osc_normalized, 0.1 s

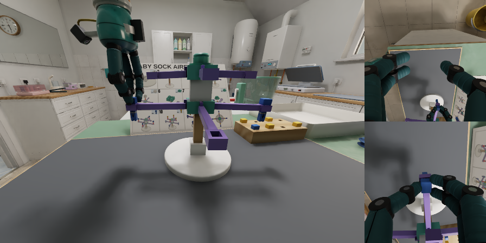R 482 58 170, 3 -4 -100, 99 -13 3, 10, tips 0 -13 145, 12 15 146, -12 14 146. L 433 376 311, 0 0 -100, 100 -9 0, 46, tips 0 32 145, 12 -31 147, -12 -31 146. Base. Head -9 20. Camera 200 -14 210, 93 -14 -34, -15 -99 0

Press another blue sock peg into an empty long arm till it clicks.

[0.000, 0.000, -0.005, 0.000, 0.000, 0.000, 0.82, 0.000, -0.013, 0.007, 0.000, 0.014, 0.001, 0.000, 0.014, 0.001, 0.000, 0.000, 0.000, 0.000, 0.000, 0.000, 0.27, 0.000, 0.000, 0.000, 0.000, 0.000, 0.000, 0.000, 0.000, 0.000, 0.000, 0.000, 0.000, 0.000, 0.000]
